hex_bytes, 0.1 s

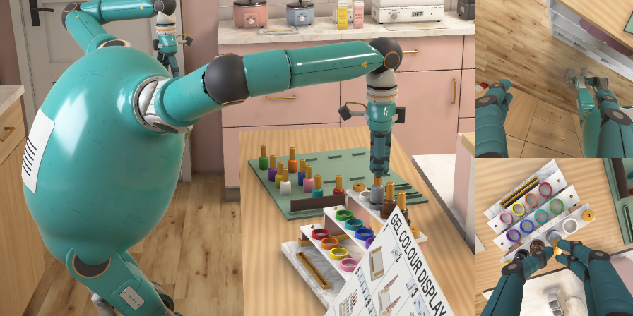R 266 533 1366, 1 100 6, 23 -6 97, 3, tips 0 -9 145, 12 14 146, -12 10 146. L -229 532 2169, 0 100 0, 42 0 -91, 126, tips 0 75 145, 12 -74 147, -12 -74 147. Base. Camera 750, -1 34 94, 100 4 0

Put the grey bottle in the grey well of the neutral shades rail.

7F27F28088207FB801FFF800800800800800800800800800800800800800800800000800800800800800800800800800800800800
